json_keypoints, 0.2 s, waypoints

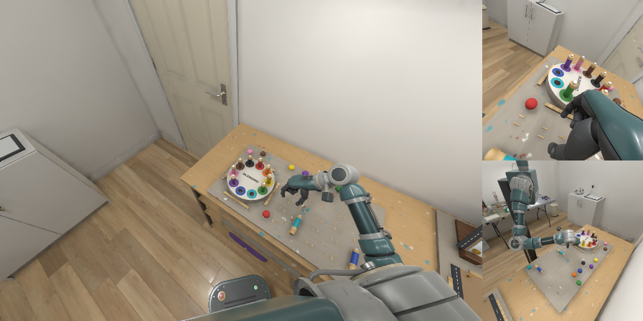R 376 -271 102, -17 17 -97, 71 70 0, 29, tips 15 16 125, 15 77 125, 6 43 74, -10 41 65, -21 39 59. Base. Camera 126 -19 716, 62 -12 -78, -19 -98 0
{"arm": {"points": [396.5, -291.4, 218.3, 358.7, -288.1, 101.8, 393.9, -253.5, 101.9], "thumb": [15.5, 16.0, 124.8], "index": [15.5, 77.2, 125.1], "middle": [6.4, 43.5, 74.0], "ring": [-10.2, 40.9, 65.2], "little": [-21.5, 39.1, 59.3]}, "base": [0.0, 0.0, 0.000]}

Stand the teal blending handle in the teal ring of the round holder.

{"arm": {"points": [389.5, -337.8, 186.2, 333.3, -315.8, 79.6, 368.3, -281.3, 79.6], "thumb": [15.2, 16.7, 124.8], "index": [15.4, 77.2, 125.0], "middle": [6.4, 43.6, 73.7], "ring": [-10.3, 40.1, 65.5], "little": [-20.8, 39.4, 59.2]}}
